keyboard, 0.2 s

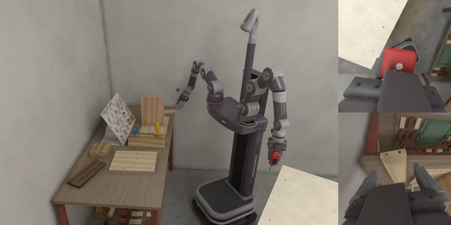R 87 1083 2270, -50 86 -9, 18 0 -98, 92. L 608 937 1260, 0 100 -1, -97 0 25, 46. Base. Camera 1908, 0 45 89, 100 0 0

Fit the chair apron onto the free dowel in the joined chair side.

R> a1 f3 L> x10
